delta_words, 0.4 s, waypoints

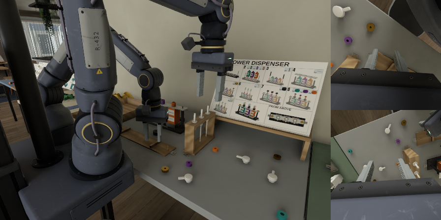R 127 143 516, -1 100 0, -62 -1 79, 58. L -52 330 598, -1 100 1, -98 -1 21, 38. Base. Camera 444, -1 35 94, 100 2 0

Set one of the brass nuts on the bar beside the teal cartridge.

R right 26 up 11 near 80 cw 17 L right 44 down 48 near 54 ccw 3 B500500500
